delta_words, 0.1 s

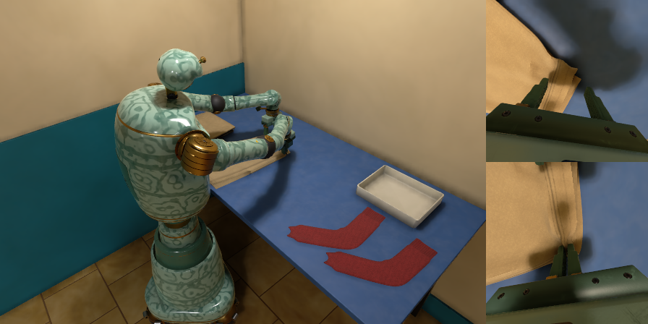R 178 958 1343, 10 95 30, 76 -26 59, 5. L 120 940 1472, -2 100 -7, 75 6 66, 70. Base. Camera 1778, -2 61 80, 100 4 0

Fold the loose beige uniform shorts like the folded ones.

R down 1 tipaway 0 close 5 L right 1 down 7 near 1 ccw 1 tipleft 1 B500500500
